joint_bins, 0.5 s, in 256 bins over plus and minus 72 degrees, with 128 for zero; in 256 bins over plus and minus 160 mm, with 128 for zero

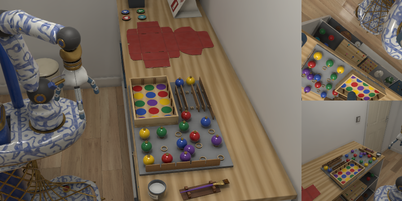R joints 6 -17 -43 101 -11 91 -139, 194 -264 330, 0 0 -100, 0 100 0, 142, tips 0 -82 147, 71 41 147, -71 41 147. Torso joints 499. Base. Camera 141 -1360 1191, 22 75 -63, 96 -28 0

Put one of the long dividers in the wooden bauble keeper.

128 127 128 128 128 128 128 255 128 128 128 128 128 128 128 128 128 128 199 113 114
